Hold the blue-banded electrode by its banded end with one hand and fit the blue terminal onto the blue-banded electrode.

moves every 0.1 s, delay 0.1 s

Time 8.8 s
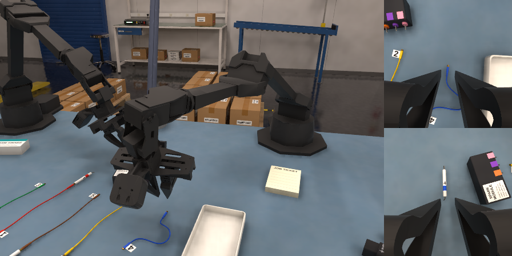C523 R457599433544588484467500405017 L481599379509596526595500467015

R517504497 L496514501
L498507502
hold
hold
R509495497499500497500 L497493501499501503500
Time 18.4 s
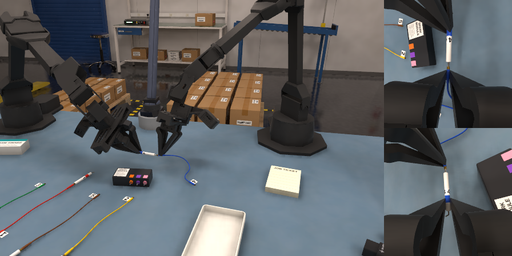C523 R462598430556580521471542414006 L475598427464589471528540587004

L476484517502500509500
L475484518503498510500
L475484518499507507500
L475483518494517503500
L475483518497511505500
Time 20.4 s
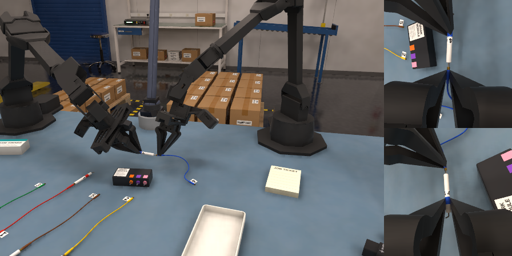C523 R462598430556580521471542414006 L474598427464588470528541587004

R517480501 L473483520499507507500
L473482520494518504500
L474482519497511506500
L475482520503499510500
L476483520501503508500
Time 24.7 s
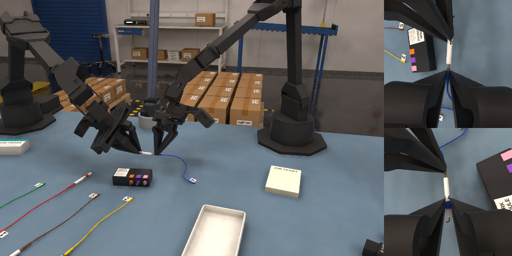C523 R462598430555581521471542414006 L472598428464589471527540587004

R500484497498501497500
R497481498498500496509
R495480499
R493478498
R493479497497501497500
R493480496
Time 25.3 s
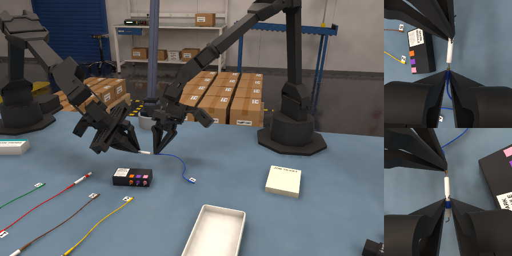C523 R461598431556580522472543414006 L472598429464588471528540587004

hold
hold
hold
R501481496
R501481496496500497490
R502483498493500498500
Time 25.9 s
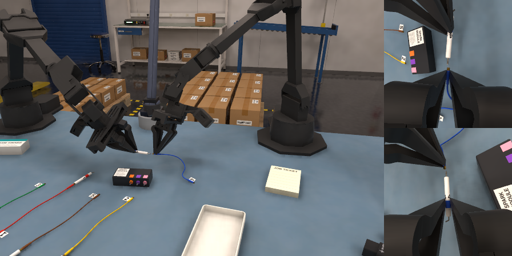C523 R459598431556580522471543414006 L472598428464589471528540587004

R502486501490500500500
R502489502484500501500
R503492504480500503500
R503494503476500504500
R502498501475499504500
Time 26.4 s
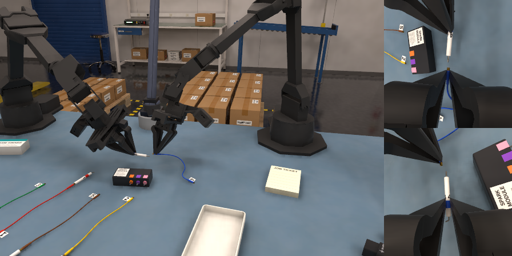C523 R459600431553584511469531410006 L472598428464589471528540587004

R501506501477499505500
R499514501480499505500
R500511500486499503500
R502505500491498500500
R503500499
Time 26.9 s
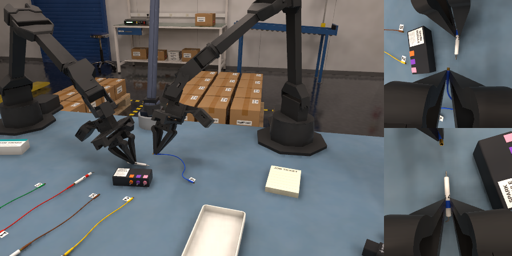C523 R458607432545589490468505405006 L472598428464589471528540587004

hold
hold
hold
R502495499499500499511
R504492497498500498500
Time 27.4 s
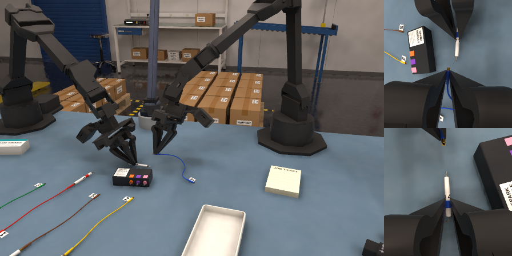C523 R458608432545588486469501405006 L472598428464589471528540587004

R505491497
R505490499
R501484499498500496500
R496478500497500494500
R492476501496500493500
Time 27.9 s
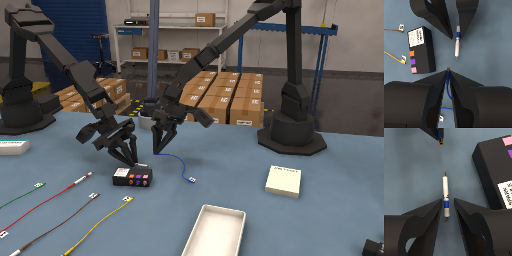C523 R458608431546588485469501405016 L472598428464589471528540587004

R491475500496500493500
hold
hold
hold
hold
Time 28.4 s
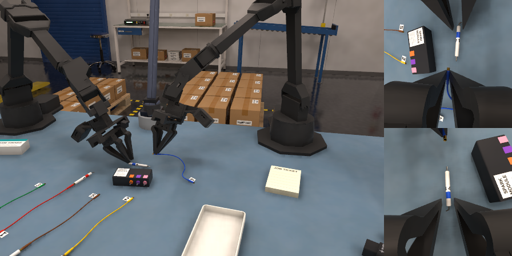C523 R455606433549586485469500405017 L472598428464588471528540587004

R502490498498501498500
R503497500
R503502501499500499500
R504505502
R503505502
hold
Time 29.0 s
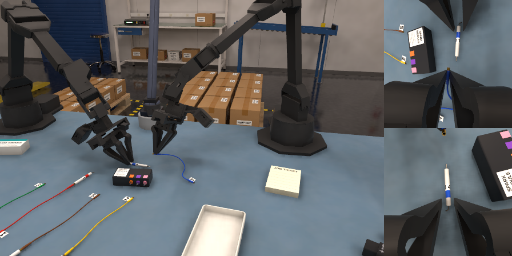C523 R455608433549586484469500405017 L471598428464588471528540587004

R503499501499500499483
hold
R503499501499500499500
hold
hold
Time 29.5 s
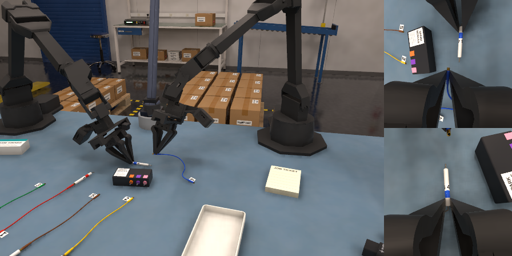C523 R456608433550585484470500405006 L471598428464588471528540587004

hold
R502482496500500497500
R503468494501500495500
R503466493507500493500
R504465492513501491500
R504467490517502490500
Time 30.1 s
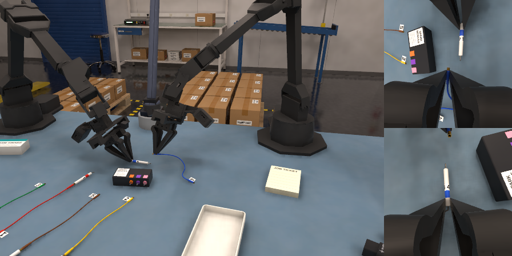C523 R455606434551586490470506405006 L471598428464588471528540587004

R504468491519502490500
R505471492520502490500
R506475494520501491500
R508479494516501492500
R508482493511501494500
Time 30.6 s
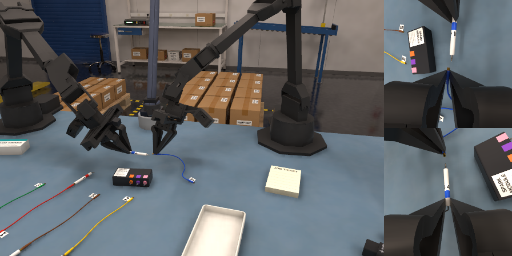C523 R455599433558580512470536412006 L471598428464588471528540587004

R508485494
hold
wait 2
L494492500
L493492502
L492492503
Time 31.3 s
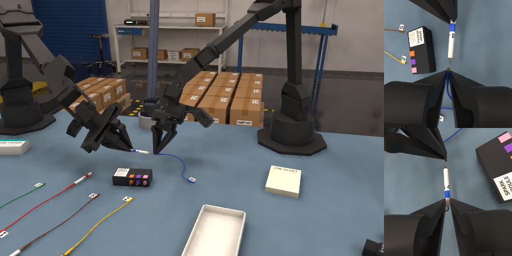C523 R456598433560578519471543415006 L471598428464588471528540587004

L491492503
L491492502
L491492501499500503500
hold
hold
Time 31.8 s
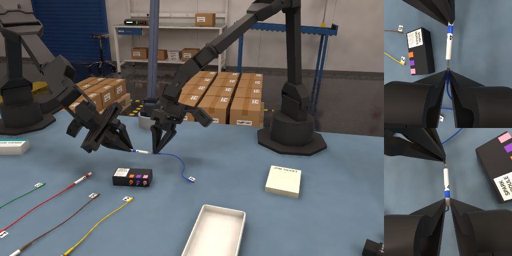C523 R456598433560578519471543415006 L471598429464589471528540587004

L493491500
hold
L492491500
L491491500
hold
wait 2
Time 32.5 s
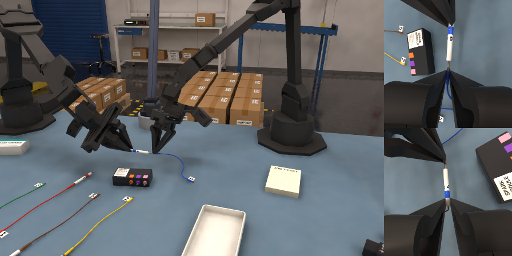C523 R456598433560578519471543415006 L471598429464588470527540587004

L492491502
R505488495 L491491504
R507487495499502497500 L489490505498504503500
R508487496 L487489506497507502500
R508486496 L487489507499503504500
L487489507502497506500
R508486496498501496500 L487489508501498506500
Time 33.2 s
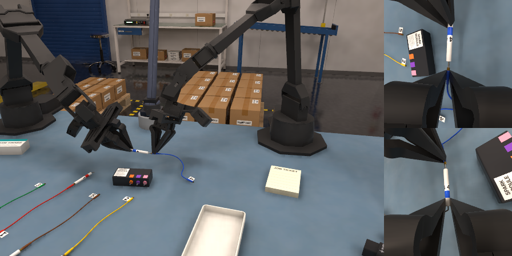C523 R456598433560578519470544415006 L470598429464588470530541586004

L487489507499502504500
L487489507498505503500
hold
hold
R510485496 L485488511500501505500
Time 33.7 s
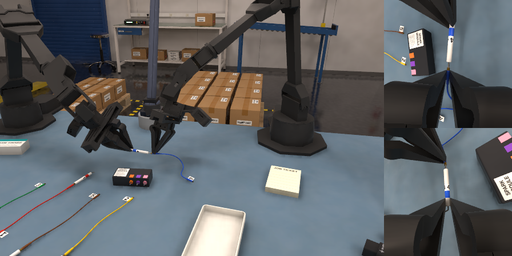C523 R456598433560577519470544415006 L470598429464588470527541587004

R512484497497501496500 L482487514501501507500
R514482498497501495500 L479485517498509505500
R515481498 L477485519495516503500
R516481499 L476484520501503508500
L476484520507489512500
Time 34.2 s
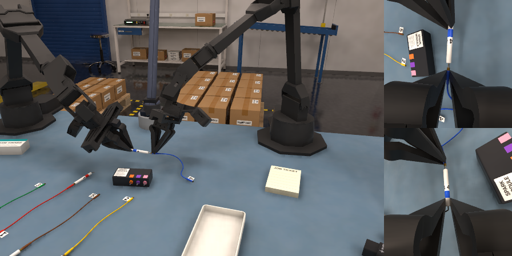C523 R457598433560577519470544415006 L470598429464588470530542586004

L476484520501502508500
L476484519491523501500
L476483519496514505500
L476483520506492512500
L476483520502500509500
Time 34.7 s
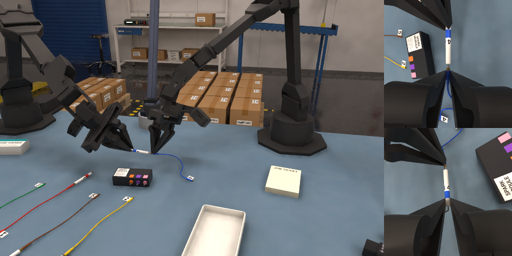C523 R457598433560578519470544415006 L470598429464588470533542585004

L476483519493520502500
L476483519497512505500
L476483520506491512500
L476484520502499509500
L476483519493520502500
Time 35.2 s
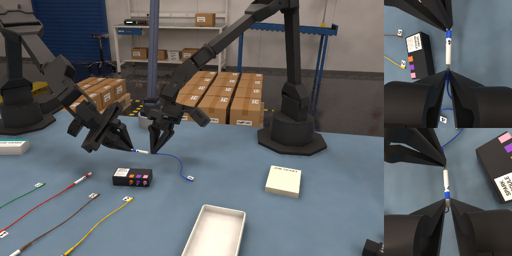C523 R457598433560578519470544415006 L469598430464588470531541586004

L476483519496513505500
L476483520506492512500
L476483520503500509500
L476483520493520502500
L476483519497512505500
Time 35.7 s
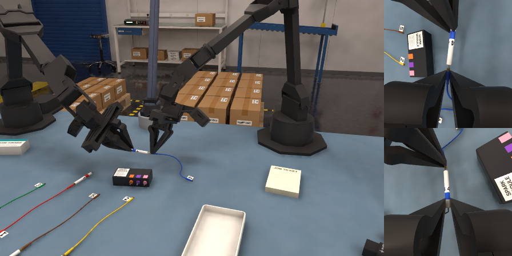C523 R457598433560578519470544415006 L469598430464588470523539589004

L477483519506491512500
L477483520502499509500
L477483519492522502500
L477483519492522502500
L477484520500506507500
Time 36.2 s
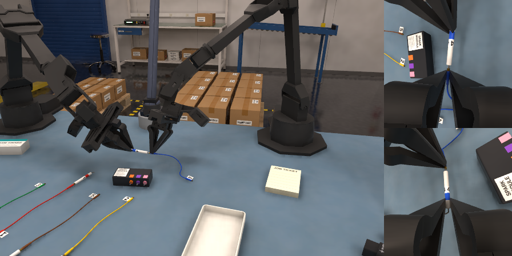C523 R457598433560578519470544415006 L469598430464588470529541586004

R515481497497501494500 L477484520504496510500
hold
L477483519501502508500
hold
L477483520501503508500
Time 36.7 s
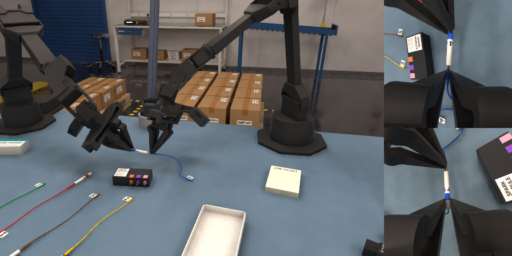C523 R457598433560578519470544415006 L469598430464588470528541587004

R515481498 L476483520504495511500
L476483520506491512500
L475483520498510506500
L475483520489529500500
L475482520495515504500
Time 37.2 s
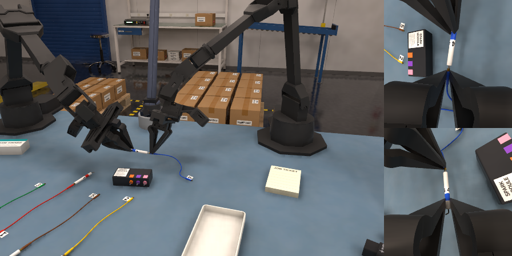C523 R457598432560577519470544415006 L469598430464588470519538590004

L475482520506492512500
L476483520502500509500
L476483520493521502500
L476482520497512505500
L476482520506491512500
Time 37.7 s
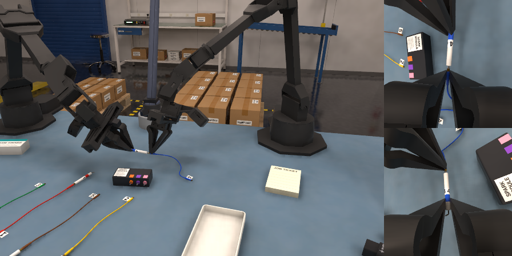C523 R457598433561577519470544415006 L468598430464588470529541587004

L476483520502499509500
L476483520493520502500
L476483519496512505500
L478484519506491511500
L477484519502500509500
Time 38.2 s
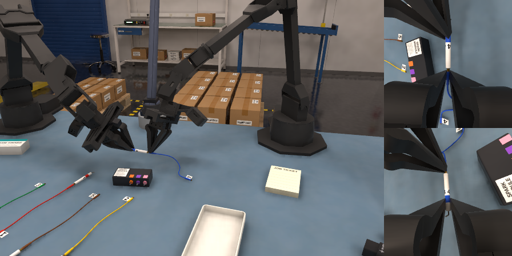C523 R457598433561577519470544416006 L467598430464588470533542585004

L478484519492522501500
L478484518492522502500
L478484518500505507500
L478484519504496510500
hold
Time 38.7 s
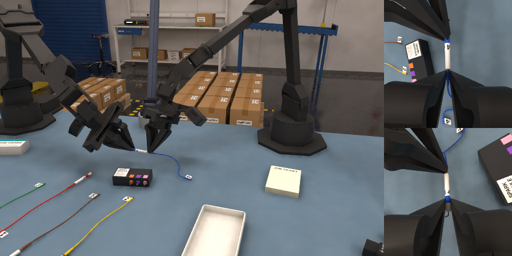C523 R457598433561577519470544415006 L467598431464588470535543584004

hold
R510484496497500496500 L480486514500503506500
R507486495497500497500 L483487510500502505500
R504488494 L487489505500501504500
R502490493498501498500 L491490501500500503500
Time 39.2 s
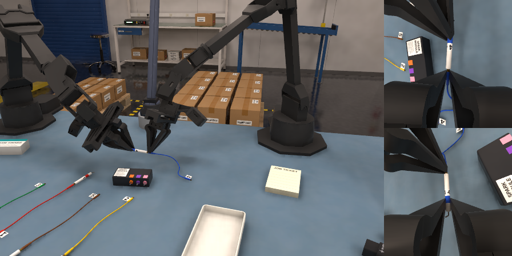C523 R457598433561577519470544415006 L467598431464588470528541587004

R500491493498501499500 L496490497499500503500
R498492492 L501489492499499502500
L502489491
L501489492
R500491493 L497490496499499503500
R502490494498501498500 L493491500
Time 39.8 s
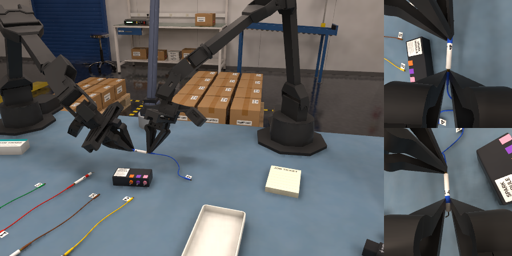C523 R457598433560577519470544415006 L467598431464588470528541587004

L492491501499500503500
hold
hold
L492491502500501503516
hold
hold
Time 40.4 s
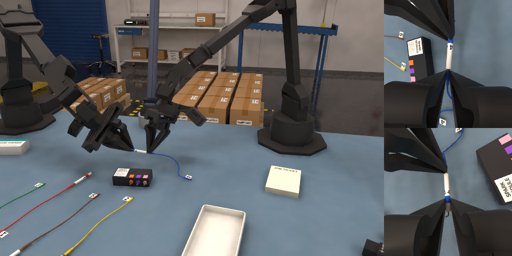C523 R457598433560578518470543415006 L467598430464588470527541587005

hold
L493490501
L496485503
L500479505
L504471508
L506466509
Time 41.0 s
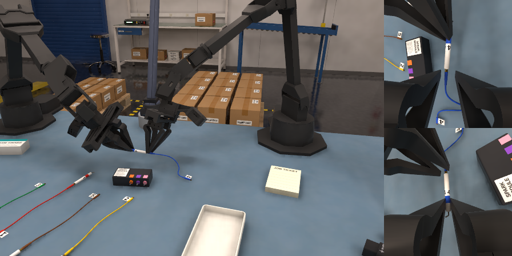C523 R457598432560578518470543415006 L467597431464589471527540588020

L505471508
hold
L500485503499501502500
hold
L498488502
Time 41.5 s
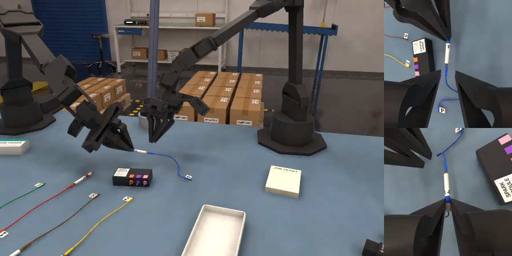C523 R457598432560578518470543415006 L469591433464588470527540588020

R502489495 L498486502
R502488497494500499500 L500475499499501504500
R501487500490500501500 L503462497499500505540
R502490502484500503500 L507453496499500505540
R504491504479499504500 L509449495499499504540
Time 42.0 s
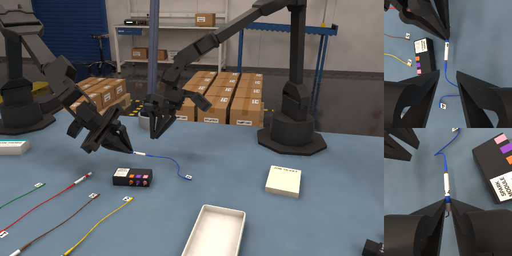C523 R456599432559580515469539413006 L471588434464589471528540587028

R505493503476499505500 L509448495499499504534
R505498501475499506500 L509450496
R503506500477499506500 L506460496
R503514500480499506500 L502471496
R503512500486499503500
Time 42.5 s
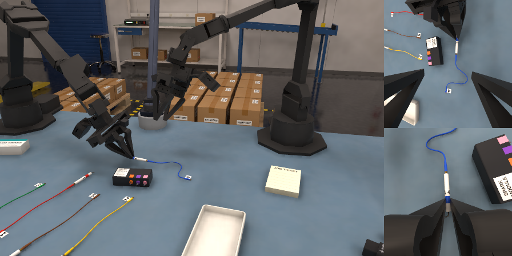C523 R456605433549587492467510406006 L476575433464589471527540588066

R503509499
R502505499496499500500 L496483497
R501500499
hold
hold
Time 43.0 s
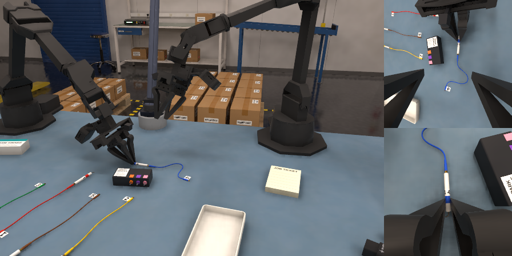C523 R457608433548586484468500405006 L476575433464589471527540588066

R501498500499500500518
hold
hold
hold
hold
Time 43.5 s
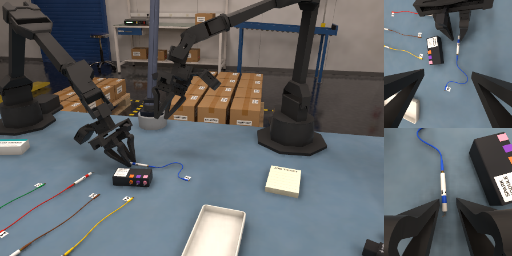C523 R456608431548586482467499406023 L476575433464589471527540588066

hold
R505489505500499499500
R507472503499499497500
R506455502
R504439499497500496500
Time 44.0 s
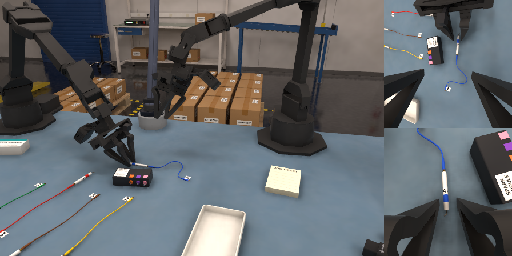C523 R456608432547587484467500406024 L476575433464589471527540588066

R501427495496501495540
R498426496496501495540
R496431498497500496539
R496440497
R497451496
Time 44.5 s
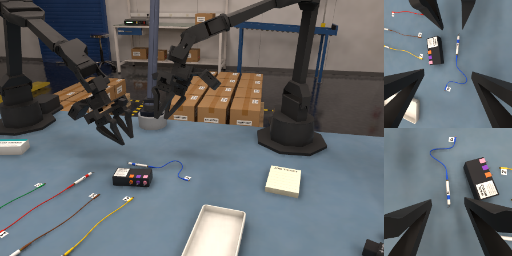C523 R454590433547587484467500406049 L476574433464589471527540588066

R499463495
R501471495
hold
hold
hold
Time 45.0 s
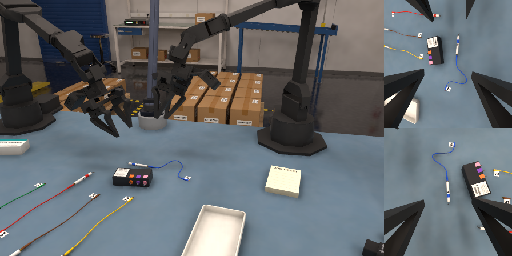C523 R453585434546587484467500405066 L476574433464589471527540588066

hold
hold
hold
hold
hold
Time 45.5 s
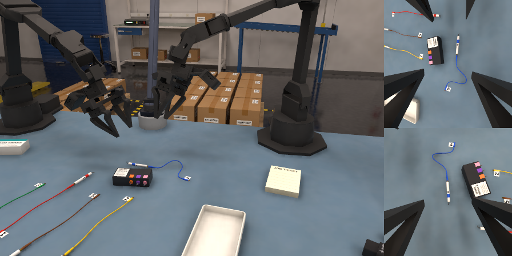C523 R453585434546587484467500405066 L476574433464589471527540588066

hold
hold
hold
L496484497498501504500
hold
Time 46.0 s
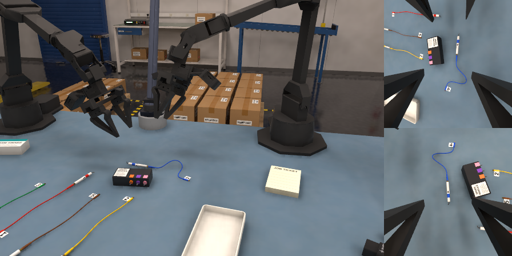C523 R453585434546587484467500405066 L476574433464589471527540588066

hold
hold
hold
hold
hold
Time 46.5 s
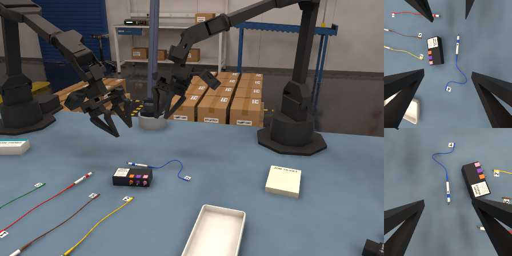C523 R453585434546587484467500405066 L476574433464589471527540587066

hold
hold
hold
hold
hold
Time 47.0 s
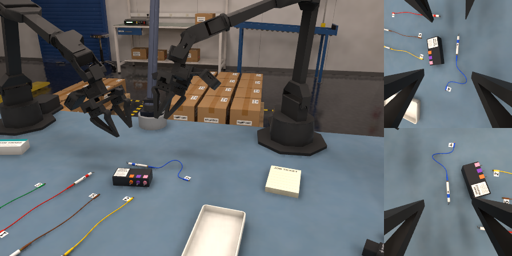C523 R453585434546587484467500405066 L476574433464589470527540587066

done
